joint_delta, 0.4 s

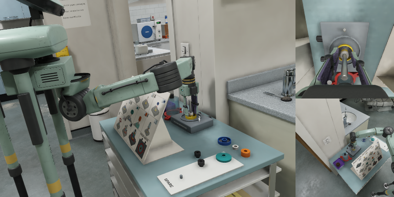R joints 28 104 -95 95 -76 84 -42, 732 177 76, 0 0 -100, -95 -30 0, 35. Torso joints 608. Base. Camera 370 -918 547, 13 94 -32, 98 -18 -12

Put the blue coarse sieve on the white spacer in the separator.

R502534537483536538490500 B500500500
